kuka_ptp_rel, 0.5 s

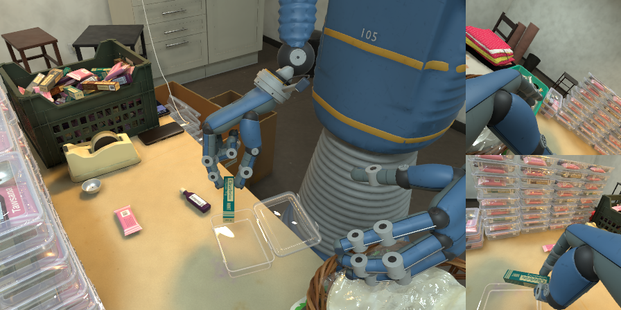R joints 130 -24 29 105 71 38 -1, 667 82 150, 23 31 -92, 80 -60 0, 6, tips 27 53 197, 29 98 200, 11 72 101, -18 69 90. L joints 142 45 -18 131 -53 55 60, 604 377 262, 50 -77 -40, -83 -56 4, 154, tips 26 17 196, 37 -167 199, 7 -168 200, -22 -169 194. Torso joints 254. Camera 1023 617 703, -45 -66 -60, -82 57 0

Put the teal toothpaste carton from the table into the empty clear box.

R: PTP_REL {A1 -2.91, A2 2.04, A3 4.24, A4 -3.00, A5 3.65, A6 5.91, A7 -5.42}
R: GRIP(0.0)
L: PTP_REL {A1 0.12, A2 -0.07, A3 -0.05, A4 0.13, A5 0.08, A6 0.03, A7 -0.06}
